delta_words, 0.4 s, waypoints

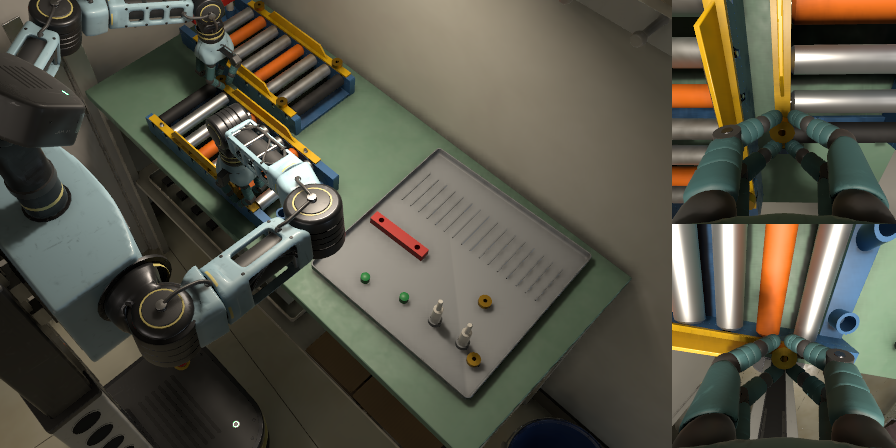R -193 1184 809, 0 100 0, 83 0 -56, 3, tips 18 -11 130, 19 8 130, -19 10 131, -19 -8 130. L -271 1181 1140, 0 100 0, -72 0 -70, 4, tips 19 11 131, 19 -9 131, -19 -9 131, -19 9 130. Base. Camera 1264, 0 85 53, 100 0 0

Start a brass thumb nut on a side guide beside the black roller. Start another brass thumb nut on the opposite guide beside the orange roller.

R right 0 ccw 52 open 14t500495501i500509501m500507501r500491501 L left 1 up 2 away 1 ccw 52 open 16t500505500i500490500m500493500r500508500 B500500500
